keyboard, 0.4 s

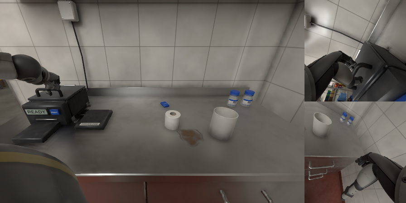R 328 176 96, -5 100 -5, 70 7 71, 81, tips 13 -10 103, 18 89 104, 3 90 105, -11 90 102, -24 88 86. L -431 202 508, -44 86 28, 0 31 -95, 22, tips 13 -22 104, 18 -55 105, 4 -57 105, -10 -56 102, -23 -57 92. Camera 342, 0 45 89, 100 0 0

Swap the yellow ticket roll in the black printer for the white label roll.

L> a1 x12 thumb 0 -5 0 index 0 6 0 middle 0 5 0 ring 0 6 0 little 0 6 0
